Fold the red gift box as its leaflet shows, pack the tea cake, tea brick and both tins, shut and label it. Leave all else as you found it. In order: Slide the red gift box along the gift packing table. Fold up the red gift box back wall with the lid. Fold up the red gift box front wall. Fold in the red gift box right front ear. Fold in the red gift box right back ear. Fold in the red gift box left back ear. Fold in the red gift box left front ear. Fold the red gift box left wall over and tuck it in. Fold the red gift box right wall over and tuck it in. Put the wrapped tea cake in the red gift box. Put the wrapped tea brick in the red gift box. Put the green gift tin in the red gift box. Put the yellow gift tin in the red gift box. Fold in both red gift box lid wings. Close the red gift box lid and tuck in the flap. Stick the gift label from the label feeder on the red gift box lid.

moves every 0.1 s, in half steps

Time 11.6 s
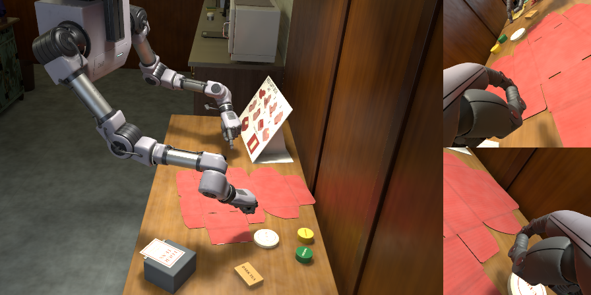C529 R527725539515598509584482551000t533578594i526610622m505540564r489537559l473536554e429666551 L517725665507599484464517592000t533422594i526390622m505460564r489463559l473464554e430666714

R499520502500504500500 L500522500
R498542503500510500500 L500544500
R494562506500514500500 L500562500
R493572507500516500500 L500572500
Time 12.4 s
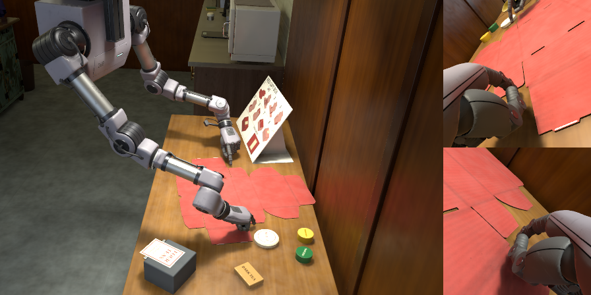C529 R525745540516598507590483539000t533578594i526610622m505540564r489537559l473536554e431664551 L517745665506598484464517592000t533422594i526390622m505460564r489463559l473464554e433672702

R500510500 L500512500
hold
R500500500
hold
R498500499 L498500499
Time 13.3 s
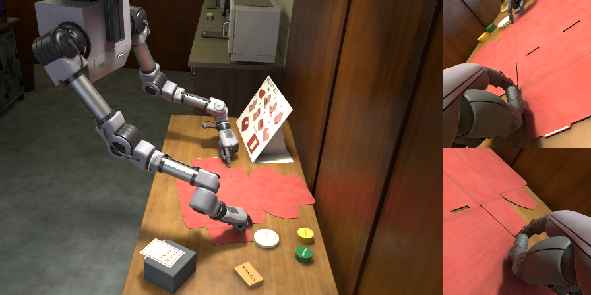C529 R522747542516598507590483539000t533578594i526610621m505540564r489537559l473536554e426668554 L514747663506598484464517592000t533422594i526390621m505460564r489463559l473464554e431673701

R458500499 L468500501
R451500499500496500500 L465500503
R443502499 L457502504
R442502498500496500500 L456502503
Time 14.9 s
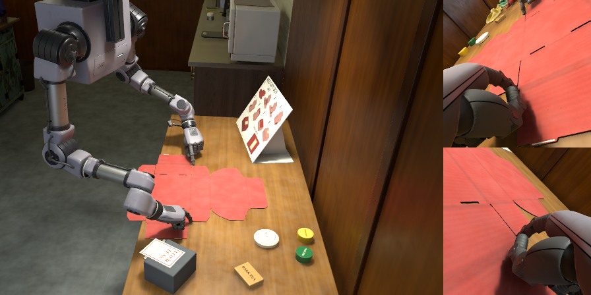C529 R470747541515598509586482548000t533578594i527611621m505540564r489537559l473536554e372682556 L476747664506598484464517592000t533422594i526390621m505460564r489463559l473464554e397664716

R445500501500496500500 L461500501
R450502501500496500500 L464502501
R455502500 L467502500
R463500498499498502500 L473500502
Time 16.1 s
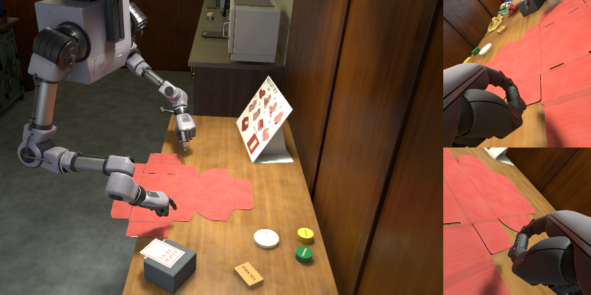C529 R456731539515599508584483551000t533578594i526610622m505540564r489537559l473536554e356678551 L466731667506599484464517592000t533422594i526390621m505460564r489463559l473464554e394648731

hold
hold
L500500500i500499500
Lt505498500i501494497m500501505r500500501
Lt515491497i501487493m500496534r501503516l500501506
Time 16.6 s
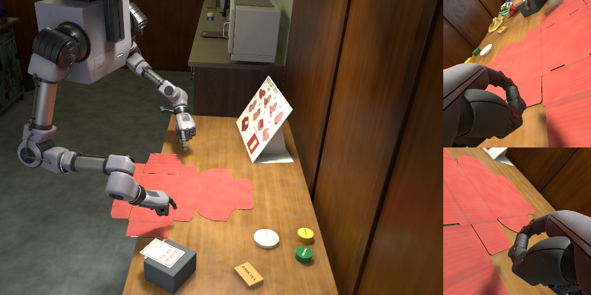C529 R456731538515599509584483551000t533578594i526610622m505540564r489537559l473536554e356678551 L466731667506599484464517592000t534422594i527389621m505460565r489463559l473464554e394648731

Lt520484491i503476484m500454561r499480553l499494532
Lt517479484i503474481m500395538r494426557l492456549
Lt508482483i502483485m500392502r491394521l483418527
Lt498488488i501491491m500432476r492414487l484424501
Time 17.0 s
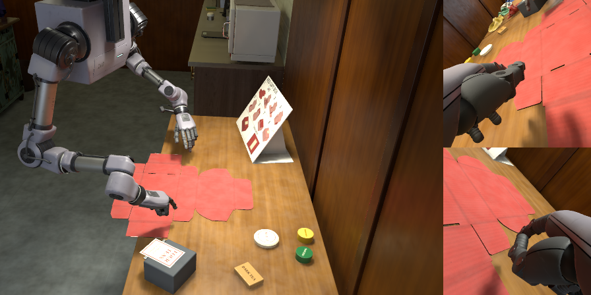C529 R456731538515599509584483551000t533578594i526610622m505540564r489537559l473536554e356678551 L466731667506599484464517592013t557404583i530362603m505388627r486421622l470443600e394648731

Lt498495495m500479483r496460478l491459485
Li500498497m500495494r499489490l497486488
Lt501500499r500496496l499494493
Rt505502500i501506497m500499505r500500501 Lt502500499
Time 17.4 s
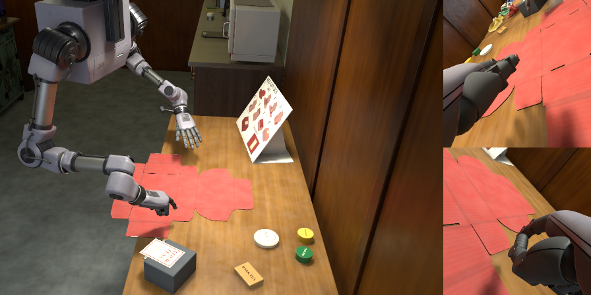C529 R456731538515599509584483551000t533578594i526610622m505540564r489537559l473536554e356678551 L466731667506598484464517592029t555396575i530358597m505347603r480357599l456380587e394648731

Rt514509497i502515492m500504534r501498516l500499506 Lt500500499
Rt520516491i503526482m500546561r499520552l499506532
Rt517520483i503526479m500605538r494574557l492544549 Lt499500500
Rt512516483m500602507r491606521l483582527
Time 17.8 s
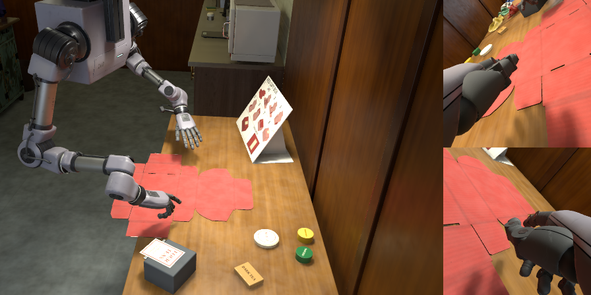C529 R456731538515599509584483551000t551589590i529631609m505560617r489541596l474535575e356678551 L466731667506599484464517592029t555396574i530357597m505347602r480356598l456378585e394648731

Rt504510489i501508492r492587487l484576501
Rt499504496m500518487r496540478l491541485
Rt496503498i500501499m500510491r499511490l497514488
R496500502t500501499m500507493r500504496l499506493 L502502501500502500500
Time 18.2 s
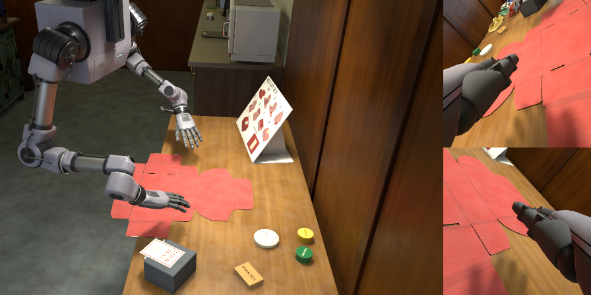C529 R456731538515599509584483551029t558602576i530643597m505649607r480642600l457618590e356678551 L466731667506599484464517592029t555396574i530357597m505347602r480356598l456378585e394648731

R485504509500496500500t498501499 L512510500498504499500
R471510519500490500500t500500499 L525520502497508501500
R448516533499484502500 L546534503496514500500
R428522546499480502500 L565548506493522500500
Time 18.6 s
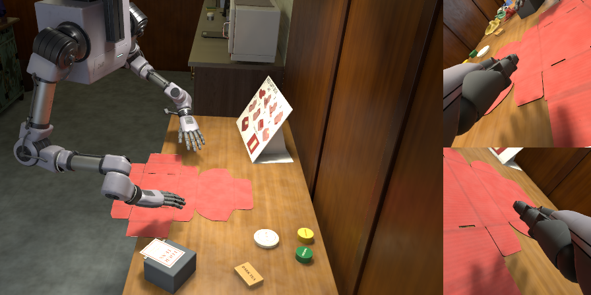C529 R450733542514599509581484557030t558603574i530643597m505653602r480645597l456622585e352677553 L472735667505598482470519593029t555396574i530357597m505347602r480356598l456378585e400653729

R417524552499478502500t498501500 L573552511490524501500
R414526552499476502500 L576550515487524499500
R416524550499476502500 L574546521485526498500
R416522550499476502500t501500500 L569542525483524496500
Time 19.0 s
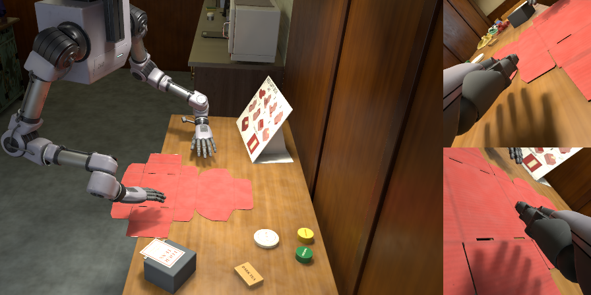C529 R432738553512599510570485569029t555604574i530643597m505653602r480645597l456622585e340673559 L487746670502596472487528595029t555396574i530357597m505347602r480356598l456378585e418664719

R414520549501476503500t501500500 L554530523486518496500
R412520548501478503500t499500500 L534520517490512496500
R412520546502478501500t499500500 L512512510
R415518543502478501500
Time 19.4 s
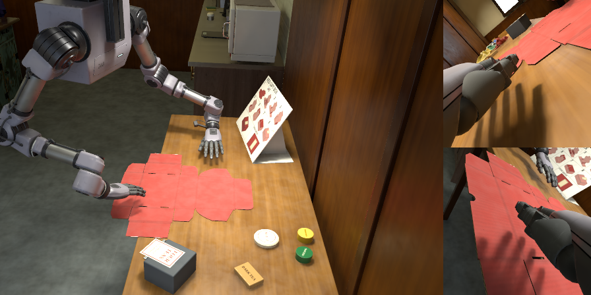C529 R416741562509599511560486579029t555604574i530643597m505653602r480645597l456622585e329666565 L495750673501593464497536593029t555396574i530357597m505347602r480356598l456378585e432668711

R431514534501484503500
R454510523501490503500 L500500500
R479504510500494500500 L502500501500500500500
hold
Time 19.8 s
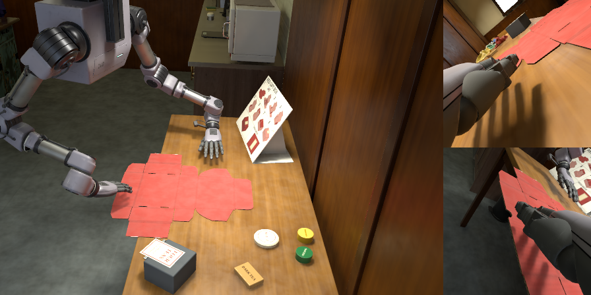C529 R403744569507599512550486585030t556604574i530643597m505653602r480645597l456622585e325662568 L495750673501593464497536593029t555396574i530357597m505347602r480356598l456378585e432668711

R500500500 L500500500
hold
R500502500
R500512500 L500502500
R501524498 L499506497
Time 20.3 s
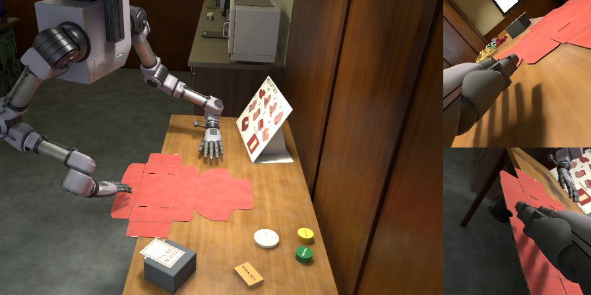C529 R403745569507599512550486585030t556604574i530643597m505653602r480645597l456622585e325662568 L495750673501593464497536593029t555396574i530357597m505347602r480356598l456378585e432668711

R501534498 L499512497500498500500
R499540497 L498516496500496500500
R498538499 L499518494
R501532498 L499518494500498500500
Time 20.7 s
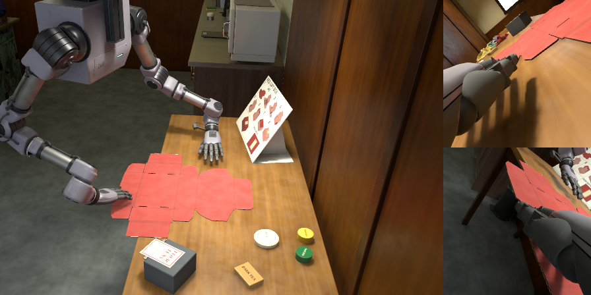C529 R403753569507599512550486585030t556604574i530643597m505654601r480645597l456622585e328665568 L495753672502593464496536593029t555396574i530357597m505347602r480356598l456378585e432669709

R503528499 L500514496500498500500
R503526499 L500508496
R502522501 L500506474
R500518500 L499504445497502501500
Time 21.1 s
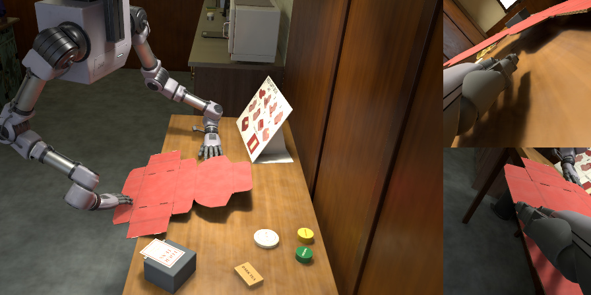C529 R403758568508599512550486585030t556604574i530643597m505654602r480645597l456622585e331667567 L495756671502593464495536593029t555396574i530357597m505347602r480356598l456378585e433670707

Rr500499501 L498504413496502500500
L500502396496504500500
Rr500498502 L499502386494504501500
L501502384493504500500
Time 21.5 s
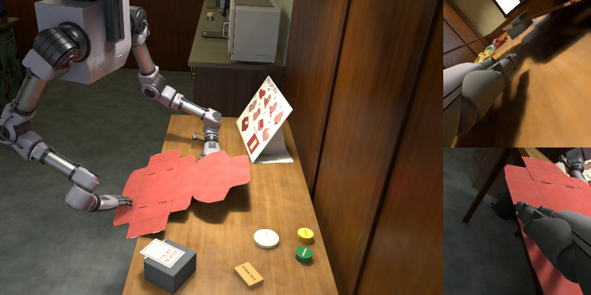C529 R403759568508599512550486585030t556604574i530643597m505653602r480646596l456622585e332667567 L495756649501592461497539592029t555396574i530357597m505347602r480356598l456378585e431676695

L501504384494504498500
Rr500498503 L498504392496504500500
R500494500 L498502406496504500500
R500484500503500499500 L501500432496504500500
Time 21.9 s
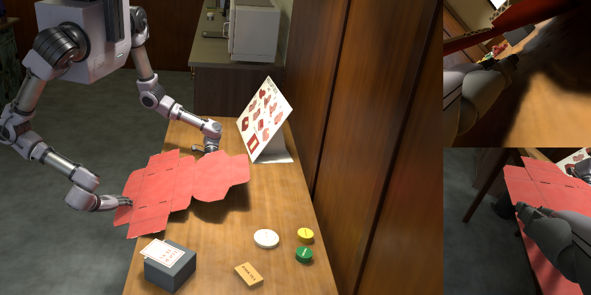C529 R403759568508599512550486585030t556604574i530643597m505653602r480645597l456622585e331667567 L494757626500590457500543590029t555396574i530357597m505347602r480356598l456378585e432680679

R501474503r500498502 L501500465
R503470502504502498500r500497502 L500500488
R517468511507506497500r500500499
R538472519510512495500r500502498
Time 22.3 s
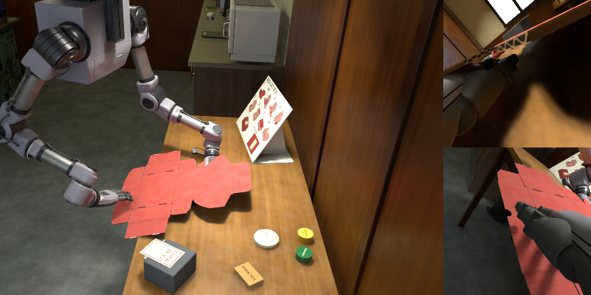C529 R404753569509598515551482584030t556604574i530643597m505653602r480642600l456622585e329666567 L494757621500590456501544590029t555396574i530357597m505347602r480356598l456378585e433680676

R562478530513518491500
R581484537514524490500r500501499
R590498538515526491500
R592510535515524491500
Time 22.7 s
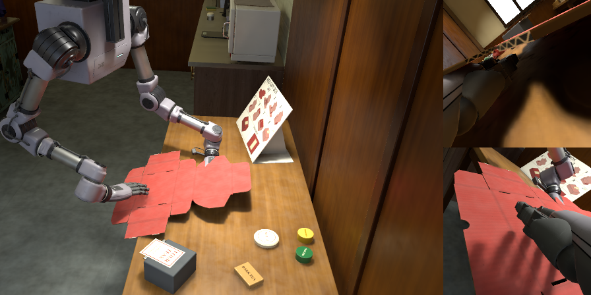C529 R418749576517596521561472574030t556604574i530643597m505653602r480644598l456622585e336669574 L494757621500590456501544590029t555396574i530357597m505347602r480356598l456378585e432680676

R583516527514522493500
R569520523510518495500
R539526513507510497500
R516530505
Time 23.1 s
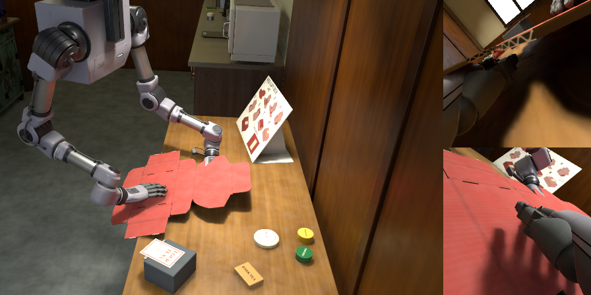C529 R435754582525593527569463562030t556604574i530643597m505653602r480645597l456622585e346674578 L495757621500590456501544590029t555396574i530357597m505347602r480356598l456378585e432680676

R503532499
R501532498
R501530498l500501500
R500524500m500497504l500501500
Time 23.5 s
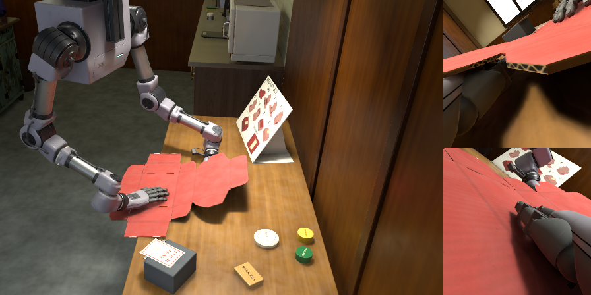C529 R436759582527592528569461561032t556604574i530644596m505656599r480647594l455623583e349675575 L494757621500590456501544590029t555396574i530357597m505347602r480356598l456378585e433680676

R498518499m500496505l500499502
Ri500497503m500495506r500496505l501497504
Rt499501500i500496504r501496506
R497510501i499496505m500494507r501495506
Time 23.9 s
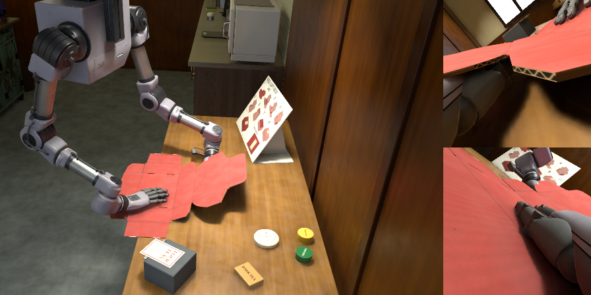C529 R436760582528591529568459561032t556604574i531645594m505656598r480647594l455624583e349676574 L494757621500590456501544590029t555396574i530357597m505347602r480356598l456378585e433680676

Ri500497504m500494507r501495506l501497503 L501496498
Rt500500501m500493508 L499490490500508500500
Rt501499500i499496505m500493508r501494507 L496482483500518500500
Rt499500500m500493508 L491474485500518500500
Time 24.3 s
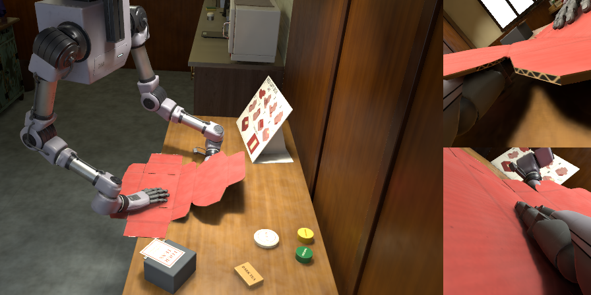C529 R436760582529591529568459560032t556603575i530645595m505655600r480647595l456623584e349676574 L494756619497590455506545589029t555396574i530357597m505347602r480356598l456378585e434680675

Rt496502500i499495505m500492508r501494507l501498503 L482470491502516501500
Rt494502500i499495505m500492508r501494507 L472470496502512501500t502500500
Rt499501500 L469470497502510501500t503501500
Rt502499500i499495506m500492509 L463472495t504501500
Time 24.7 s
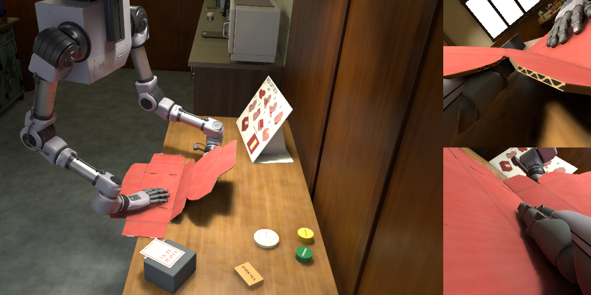C529 R437760582530591529569459560029t552605574i530643596m505654601r480646597l456622585e349676574 L490750619494590456514545588028t552395574i530357597m505347602r480356598l456378585e430680675

Rt504499500m500492509 L460476496502504501500t504501500
L458482499
L454486501t505502500
L454490501t504502500
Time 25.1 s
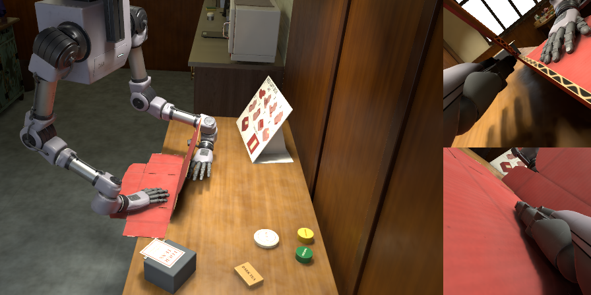C529 R436760582530591529568458560030t556604574i530643597m505654601r480645597l456622586e349676574 L482745618493590457515544589028t552395575i530357597m505347602r480356598l456378585e421681677

Rl500499501 L452496500t506502500
L452502500t507502500
Rr501494505 L452506500t506502500
Rl500498501 L457512501t507502499
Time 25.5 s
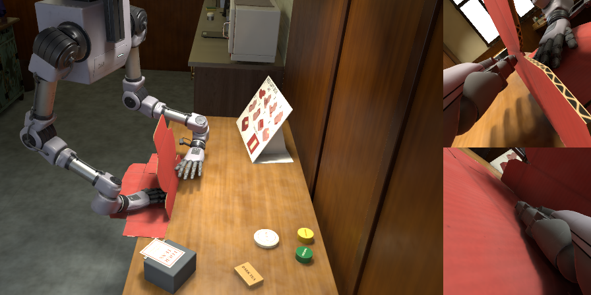C529 R436760582530591530568458560030t556604574i530643597m505654601r480645597l456622585e349676574 L473745618493590457515544589028t554395575i530357597m505347602r480356598l456378585e412681679

Rm500491509r501493506 L461516501
Rr501494506 L463518502
Rr501495505l501498502 L467520503t507503500
L475520503
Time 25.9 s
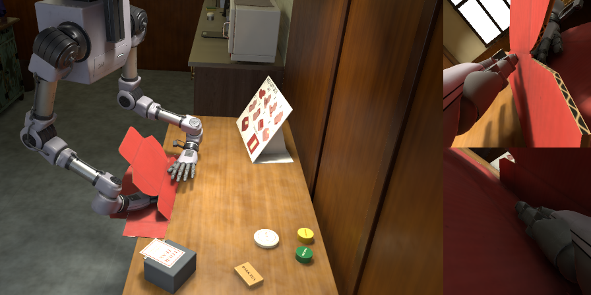C529 R437759582530591530568458560030t556604574i530643597m505654602r480644597l456621585e349676574 L468748618493590456515544588028t555396574i530357597m505347602r480356598l456378585e407681678

L480518501
Rr501496505l500499502 L485512502
hold
hold
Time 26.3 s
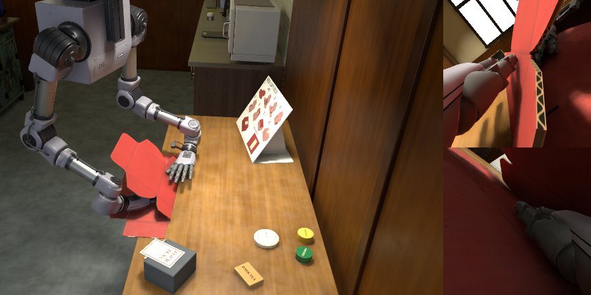C529 R437759582530591530568458560029t556604574i530643597m505653602r480645597l456621586e349676574 L465749618492589456514545588028t554395574i530357597m505347602r480356598l456378585e407681678

Rr501495506l500499501
Rr501493508 Lt509504500
Rl500500501
Rr501494507
hold
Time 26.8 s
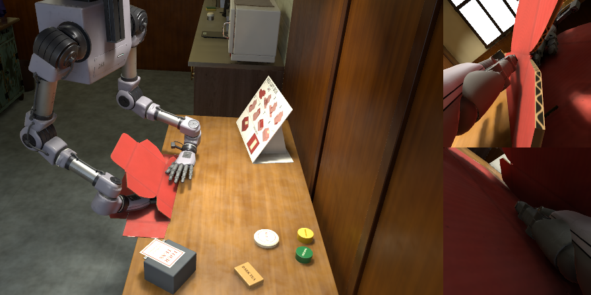C529 R437759582530591530568458560029t556604574i530643597m505653602r480645598l456622586e349676574 L465749618491589455514545588028t554396574i530357597m505347602r480356598l456378585e407681678

Rl500500499 Lt508503500
Rr501494506l500499500
Rr501495506l500499501
Ri500497504m500492509l500500499 Lt510504500
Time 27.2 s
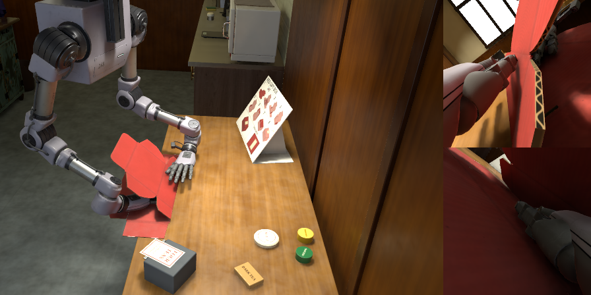C529 R437759582530591530568458560029t556604574i530643597m505653602r480645598l456621587e349676574 L465749618491589455514545588028t554395574i530357597m505347602r480356598l456378585e407681678

hold
Ri500497503r501491508 Lt511505500
Ri500498502m500493508r501490509l500501498
Rr501492507l500501498
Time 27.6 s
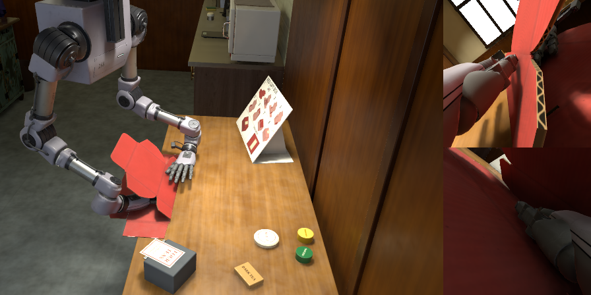C529 R437759582530591530568458560029t556604574i530643598m505653603r480644598l456621587e349676574 L465749618491589455514545588029t554396574i530357597m505347602r480356598l456378585e407681678

Ri500497502m500493508r501495505l500501498
Rl500501497 Lt509504500
Rm500492508l500501496
Ri499496504m500493507l500502496
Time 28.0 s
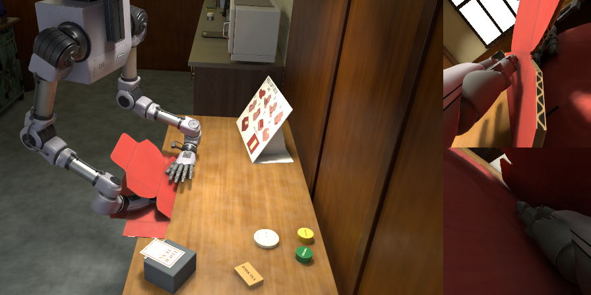C529 R437759582530591530568458560029t556604574i530643597m505654602r480645597l456622585e349676574 L465749618491589456514545588029t554396574i530357597m505347602r480356598l456378585e407681678

Rm500492507r501495505l500502495 Lt510504500
Rm500493506l500501499
Rm500491508l500500501
Rr501494507 Lt509504500
